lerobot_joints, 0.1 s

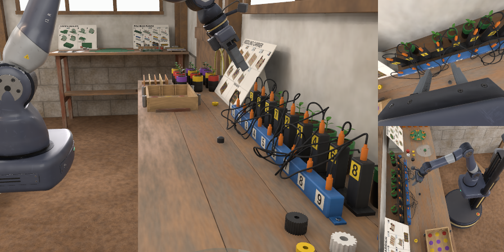R joints -10 33 70 -8 44 14, 669 91 236, 55 0 -83, 1 -100 0, 50. Torso joints 484. Base. Camera 391 -924 373, 12 95 -30, 99 -12 0
{"j1.pos": -10.5, "j2.pos": 33.2, "j3.pos": 70.4, "j4.pos": -8.0, "j5.pos": 43.6, "j6.pos": 14.2, "grip.pos": 45, "t1.pos": 484.3, "forward.pos": 0.0, "left.pos": 0.0, "turn_left.pos": 0.0}

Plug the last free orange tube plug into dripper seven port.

{"done": true}
